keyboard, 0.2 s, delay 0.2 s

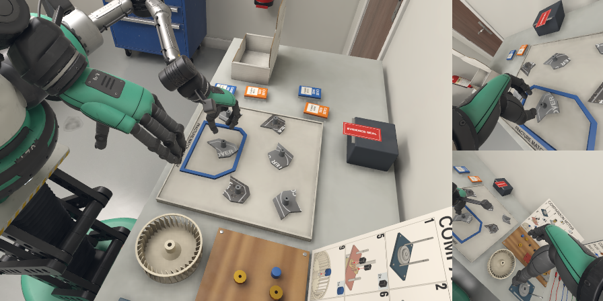R -125 337 310, 0 100 -1, 100 0 -2, 96, tips 15 -12 123, 21 106 124, 4 106 125, -13 107 122, -28 104 102. L 1 567 590, 0 100 0, -85 0 -53, 31, tips 15 -24 124, 23 -70 125, 6 -69 125, -10 -40 66, -22 -39 60. Base. Camera 653, 1 75 66, 100 -2 0

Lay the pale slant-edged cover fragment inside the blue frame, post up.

L> d1 f2 x1
